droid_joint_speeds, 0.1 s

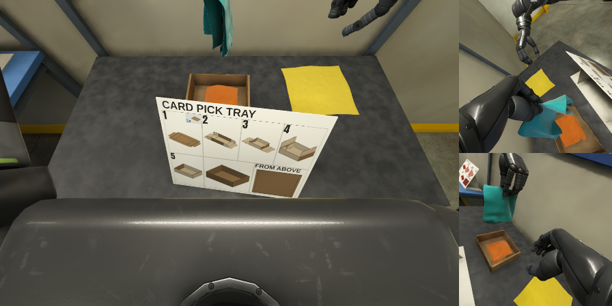R joints 125 75 -102 115 110 -51 15, 433 -228 374, 9 35 -93, 84 47 25, 29, tips 15 25 125, 21 69 126, 4 69 125, -13 70 121, -27 72 109. L joints 116 19 -88 64 133 -82 -41, 483 3 432, -1 0 -100, 5 100 0, 0, tips 16 -37 125, 22 -51 126, 3 -50 125, -13 -47 122, -27 -49 110. Torso joints 327. Base. Head 0 66. Camera 60 -2 574, 39 0 -92, 0 -100 0

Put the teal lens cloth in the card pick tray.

[0.00, 0.00, 0.00, 0.00, 0.00, 0.00, 0.00, 0.70, 0.000, 0.000, 0.000, 0.000, 0.000, 0.000, 0.000, 0.000, 0.000, 0.000, 0.000, 0.000, 0.000, 0.000, 0.000, 0.00, 0.00, 0.00, 0.00, 0.00, 0.00, 0.00, 1.00, 0.000, 0.000, 0.000, 0.000, 0.000, 0.000, 0.000, 0.000, 0.000, 0.000, 0.000, 0.000, 0.000, 0.000, 0.000, 0.000, 0.000, 0.000, 0.00, 0.00, 0.00]
